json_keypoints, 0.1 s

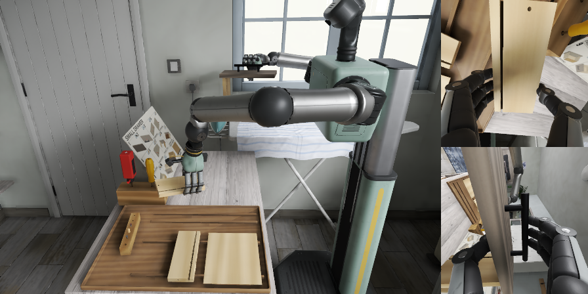R 377 -342 457, 28 96 -1, 2 1 100, 47, tips 0 -35 145, 23 30 146, 0 30 146, -23 30 146. L 618 167 141, 21 -19 -96, 38 -89 25, 68, tips 0 46 145, 23 -41 146, 0 -40 147, -23 -40 146. Base. Camera 453 1106 725, 4 -91 -42, -100 -4 -2
{"right": {"points": [343.6, -457.8, 459.1, 376.0, -342.7, 423.8, 377.6, -342.2, 491.0], "thumb": [0.0, -35.2, 144.7], "index": [23.0, 29.9, 146.1], "middle": [0.0, 29.8, 146.1], "ring": [-23.0, 29.6, 146.3]}, "left": {"points": [592.8, 189.0, 256.1, 634.5, 127.5, 152.0, 600.6, 206.0, 129.6], "thumb": [0.0, 45.8, 144.9], "index": [23.0, -40.7, 146.4], "middle": [0.0, -40.4, 146.7], "ring": [-23.0, -40.2, 146.4]}, "base": [0.0, 0.0, 0.000]}

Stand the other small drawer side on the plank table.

{"right": {"points": [343.5, -457.6, 459.7, 376.2, -342.5, 431.9, 377.3, -342.1, 484.4], "thumb": [0.0, 1.9, 131.5], "index": [23.0, 10.5, 140.5], "middle": [0.0, 10.4, 140.3], "ring": [-23.0, 11.4, 141.6]}, "left": {"points": [581.5, 184.6, 257.7, 631.0, 124.9, 159.1, 595.8, 184.1, 133.0], "thumb": [0.0, 6.2, 135.0], "index": [23.0, -19.7, 143.3], "middle": [0.0, -17.4, 142.8], "ring": [-23.0, -17.2, 142.5]}, "base": [0.0, 0.1, 0.000]}
